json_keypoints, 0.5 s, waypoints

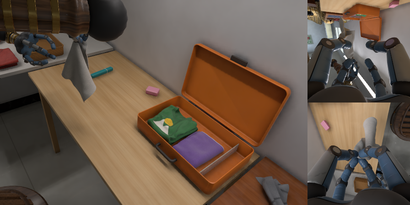R 618 57 430, 21 1 -98, -70 70 -14, 7, tips 0 -15 174, 16 -2 174, 0 12 173, -13 -1 173. L 538 297 268, 50 -85 -18, 54 46 -70, 60, tips 0 40 179, 40 0 179, 0 -40 179, -40 0 179. Base. Camera 248 -861 850, 52 59 -61, 79 -61 8
{"right": {"points": [592.9, 56.4, 547.2, 627.4, 48.0, 431.8, 608.7, 66.9, 427.9], "thumb": [0.0, -14.7, 174.0], "index": [15.5, -2.2, 173.8], "middle": [-0.4, 11.7, 173.3], "ring": [-12.9, -0.6, 173.4]}, "left": {"points": [477.8, 398.5, 289.4, 559.2, 315.0, 240.4, 515.9, 278.1, 296.1], "thumb": [0.0, 39.6, 179.3], "index": [39.5, 0.1, 179.1], "middle": [0.2, -39.6, 179.0], "ring": [-39.6, 0.1, 179.1]}, "base": [0.0, 0.0, 0.000]}

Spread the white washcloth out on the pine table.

{"right": {"points": [592.7, 56.0, 546.0, 624.8, 50.0, 430.1, 610.7, 64.2, 427.3], "thumb": [0.0, -2.6, 166.3], "index": [-6.8, 0.3, 159.4], "middle": [0.0, -8.4, 159.5], "ring": [6.8, -0.3, 159.3]}, "left": {"points": [477.9, 398.2, 288.9, 559.2, 314.6, 240.3, 516.1, 278.0, 295.6], "thumb": [0.0, 39.0, 178.9], "index": [39.8, 0.2, 179.2], "middle": [0.2, -39.9, 178.5], "ring": [-39.9, 0.1, 179.2]}}
